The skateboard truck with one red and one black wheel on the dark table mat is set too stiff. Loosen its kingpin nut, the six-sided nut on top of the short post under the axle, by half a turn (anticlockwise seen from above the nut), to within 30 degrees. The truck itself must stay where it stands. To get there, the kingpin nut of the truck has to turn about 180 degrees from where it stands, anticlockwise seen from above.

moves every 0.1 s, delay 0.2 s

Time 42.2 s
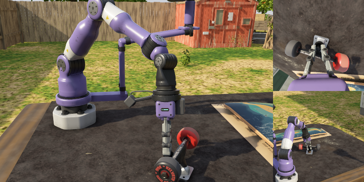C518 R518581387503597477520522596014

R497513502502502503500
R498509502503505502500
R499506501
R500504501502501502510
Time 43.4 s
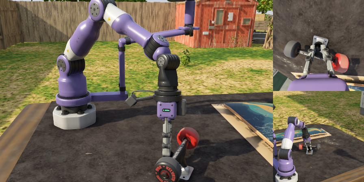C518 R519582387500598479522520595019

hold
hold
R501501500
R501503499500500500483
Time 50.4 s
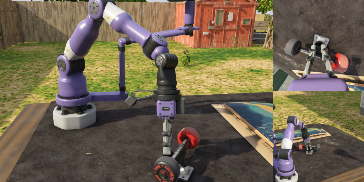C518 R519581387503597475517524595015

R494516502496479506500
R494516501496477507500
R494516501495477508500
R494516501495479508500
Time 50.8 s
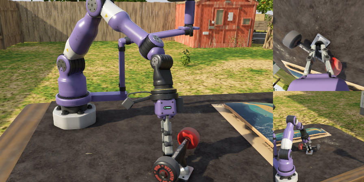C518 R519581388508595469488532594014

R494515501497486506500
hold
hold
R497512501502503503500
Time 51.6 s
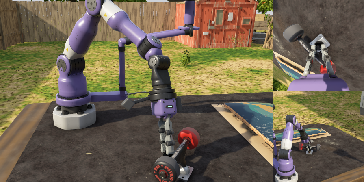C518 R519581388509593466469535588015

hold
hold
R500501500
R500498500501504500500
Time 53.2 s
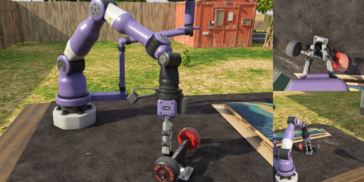C518 R519581388498598480530520593020

R500500500505517498500
R501500500505517498500
R500500500504517498497
R500500500504517497500
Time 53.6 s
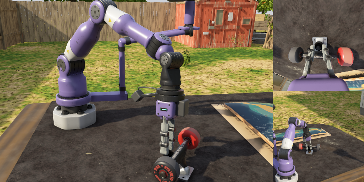C518 R519581388498599487554512584020

R500500500504516497500
R500500499503514498500
R500500499503511499500
R501502500502506499500
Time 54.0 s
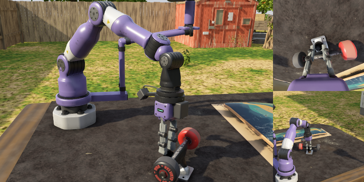C518 R519580387499600494573505568020

R501504499
R501503499
hold
hold
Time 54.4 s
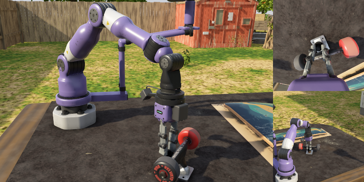C518 R519581387500600496578503562017

R500502500500500500491
R500502500500500500491
R500502500500500500491
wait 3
R500503500499500501486
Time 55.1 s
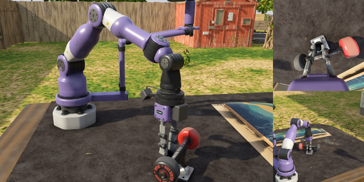C518 R519581387500600496579502562017

R499506501
R498509502
R497512503
R497514504
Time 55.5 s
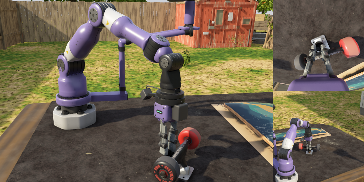C518 R519581387500600495579503562014

R496515504
hold
hold
hold
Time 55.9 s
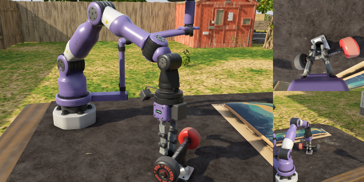C518 R519581387502600494579503562014

hold
R497515503500490504500
R497515503498481505500
R497515504496476506500
R496515504495475507500
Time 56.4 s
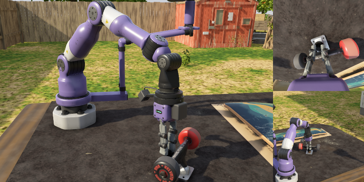C518 R519581387501600492573504568014

R496515504495475507500
R496516503496476507500
R496516503496476507500
R496516503496477507500
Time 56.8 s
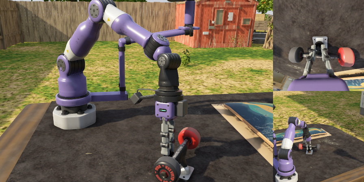C518 R519581387501598483547515587015

R495516503498485506500
hold
hold
R497512503503502503500
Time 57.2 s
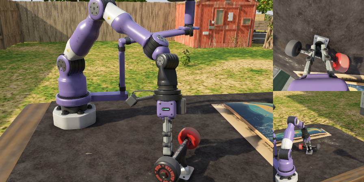C518 R519581387502597477524522594016

R498509502504505503500
R499506502503505502500
R500503501501503501510
R500503501500501501504
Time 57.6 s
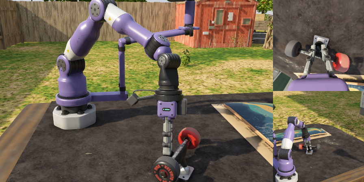C518 R519581387500598479527520594016

R500502500
R500500500502504500500
R500498500503509499500
R500497500503514498500
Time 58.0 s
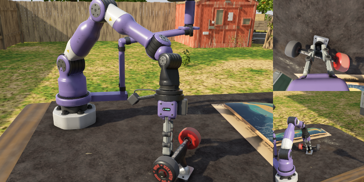C518 R519581388499598480530520593025

R500498500504517498500
R500499500504517498500
R500500499504517498497
R500500499504517498500
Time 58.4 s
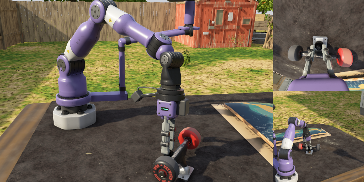C518 R519580388498599486550513586020

R500500500504517497500
R500500500504514498500
R500501499503511499500
R501503499502506499500
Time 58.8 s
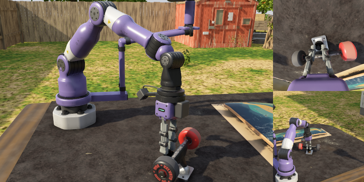C518 R519580388499600492571506571017

R502504500
hold
R500502500500500500500
R500502500500500500491
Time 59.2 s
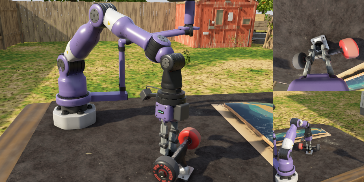C518 R519581387499600495576504565017

R500502500500500500491
R500502500500500500491
hold
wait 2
R500503500500500500493
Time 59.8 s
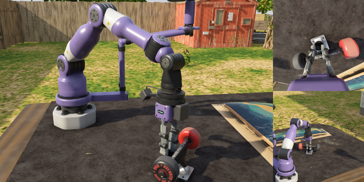C518 R519581387499600495576504565016

R500503500500500500493
R500503500500500501493
R499506501
R498510502
R497513503500500500500
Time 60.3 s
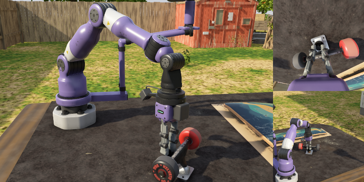C518 R519581387499600495576504565015

R496516504
hold
hold
R496517504499492504500
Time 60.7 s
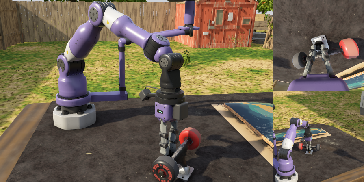C518 R519581387501600493576504565014

R497517505496483506500
R497517505496479506500
R496517504497478506500
R496517504497477507500
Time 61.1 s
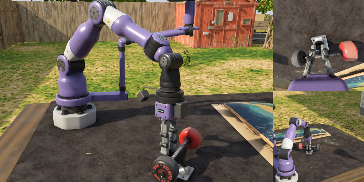C518 R519581387500599488568509573014

R496517504497479507500
R496517504499486506500
R500500500501502500500
hold
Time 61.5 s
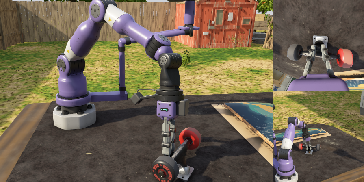C518 R519581387500598480544518588016

hold
hold
hold
R500500500499500500510
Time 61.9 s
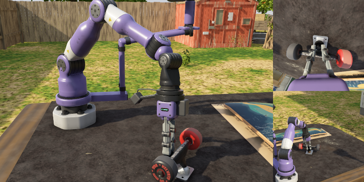C518 R519581387500598481546516587015

R500500500499500500504
hold
hold
R500500500501501500500
R499499501502505501500
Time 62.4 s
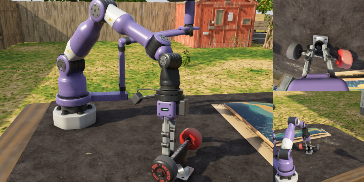C518 R519581387500598481546517587026

R498498501503509501500
R499499501504512500500
R500500500504514498500
R501500499504514498500
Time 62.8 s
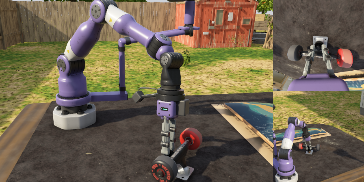C518 R519581388498599484552515584020

R500500499503513498497
R500500500502511498500
R500501500502508499500
R501503500501504499500
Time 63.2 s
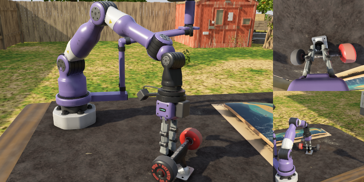C518 R519581388498599490569509572019

R501504499
R500502499500500500500
R500502499500500500492
R500502499500500500492
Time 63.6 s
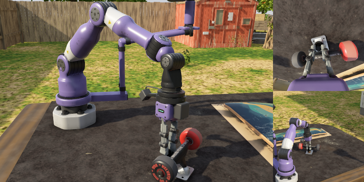C518 R519581388498600492574507567017

R500503500500500500493
R500503500500500500493
R500503500500500500493
R499506501
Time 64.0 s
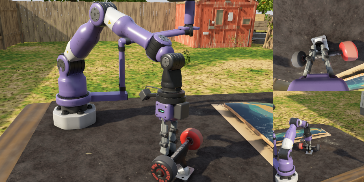C518 R519581388499600492574506567014

R498509502
R497512503
R496515504
R496516504
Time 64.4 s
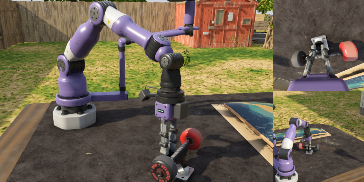C518 R519581388500600491574506567014

hold
hold
R496516504499491505500
R496516504496481507500
R495516504495475508500
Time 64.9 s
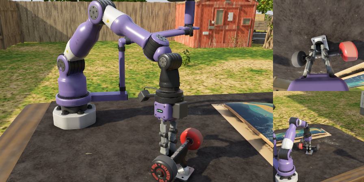C518 R519581388501599490574506567014

R495516504496475508500
R495516504499484507500
hold
hold
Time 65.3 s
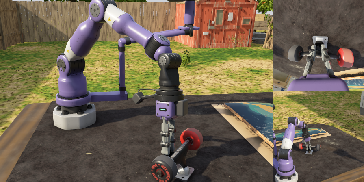C518 R519581388500598481551517584014

R497513503503501503500
R498510502503504503500
R499507501503503502500
R500504501502501502510
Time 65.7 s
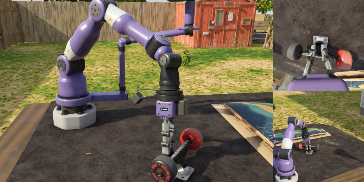C518 R519581388499598480548518586014

R500503501501500502506
hold
hold
hold
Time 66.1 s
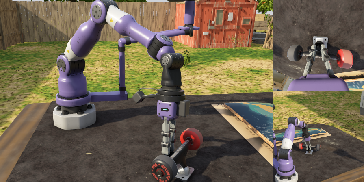C518 R519581388497598483551516585014

R500503500
R500502500500500500496
R499500500
R499498500500499501500
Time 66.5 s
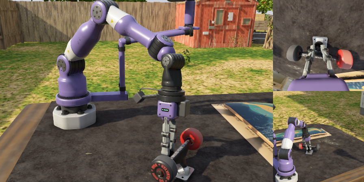C518 R519581388497599483550516585020

R500498500500498501500
hold
R500501499499499500500
R500503499499500500483
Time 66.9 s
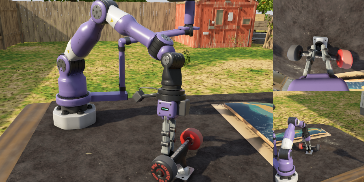C518 R519581388497598483550516585017

R501503500500500500500
hold
hold
hold
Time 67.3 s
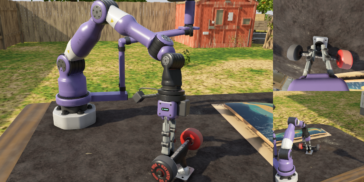C518 R519581388497598482549517585017

hold
hold
R499506501
R498510502
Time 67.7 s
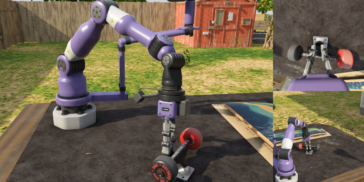C518 R519581388497598482549517585014

R497513503
R496515503
R496516503
hold
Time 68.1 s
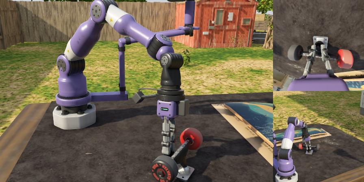C518 R519581388498598481550517585014

hold
R495515503500490504500
R495515503497480506500
R495515503496475507500
R495515503496474508500
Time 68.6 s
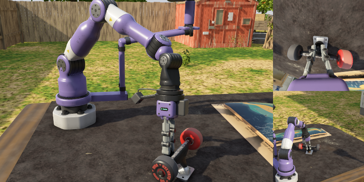C518 R519581388500598479546519587014

R495515503495474508500
R495515502496476508500
R495515502498485506500
hold
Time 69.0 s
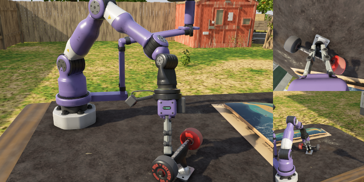C518 R519581388503596471512529595014

R495515502501497504500
hold
hold
R497512502503503503500
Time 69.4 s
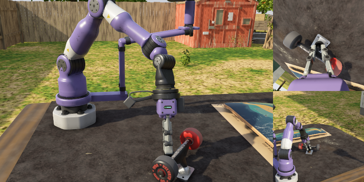C518 R519581388504595468500532595015

R498509501504506502500
R499506501
R500504501502501501510
R500503501501500501506
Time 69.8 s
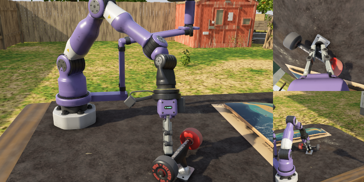C518 R519581388503595470503530595014

R500503501501500501500
hold
hold
hold
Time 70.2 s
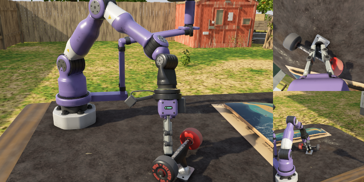C518 R519581388502596471504528596014

R500501499500500500495
R500499499500500500496
R500498500
hold
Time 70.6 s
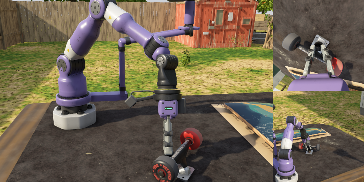C518 R519581388502596472504528596017

hold
R500501500
R501502500
R501502500
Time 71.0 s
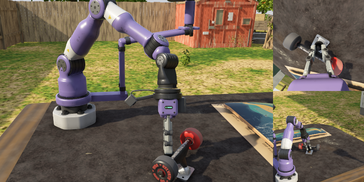C518 R519581388501596472504528596017

hold
R500500500
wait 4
R500501500
R500502499500500501492
R500502499500501501492
R500502499500501500483
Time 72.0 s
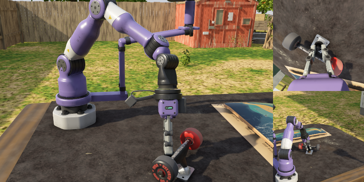C518 R519581388501596472504528596017

R500502500500500500500
hold
hold
R500503500
